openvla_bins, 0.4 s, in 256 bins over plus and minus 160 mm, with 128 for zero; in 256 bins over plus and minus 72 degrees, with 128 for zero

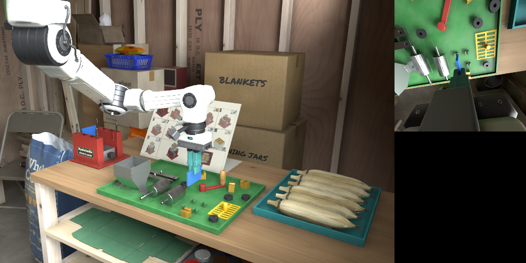R -9 118 1097, -1 96 27, 85 15 -50, 4. Base. Camera 544, 2 -96 -27

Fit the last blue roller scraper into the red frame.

81 97 174 129 128 128 0 128 128 128
